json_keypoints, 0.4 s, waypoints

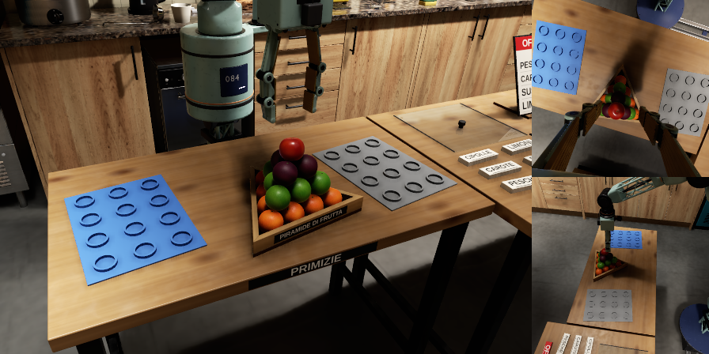R 895 -296 256, 1 0 -100, 1 100 0, 90. Base. Camera 1545 -789 591, -70 47 -53, 55 84 2
{"arm": {"points": [894.0, -295.3, 375.5, 894.7, -350.8, 255.7, 895.4, -240.5, 255.4]}, "base": [0.0, 0.0, 0.000]}

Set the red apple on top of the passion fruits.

{"arm": {"points": [802.6, -265.8, 387.3, 802.9, -321.0, 267.3, 802.7, -210.6, 267.3]}, "base": [0.2, 0.2, 0.000]}
